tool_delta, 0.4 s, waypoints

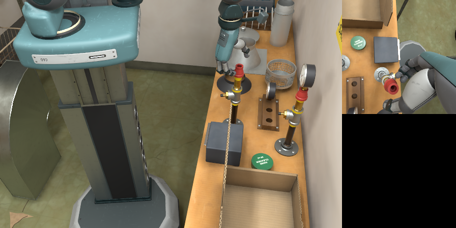R 174 581 809, 51 80 33, -67 60 -43, 50, tips 15 14 124, 21 79 125, 4 79 125. Base. Camera 862, -4 70 72, 100 5 0

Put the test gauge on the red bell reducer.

R517497500506475457498t500501500i500499500m500499500 B500500500
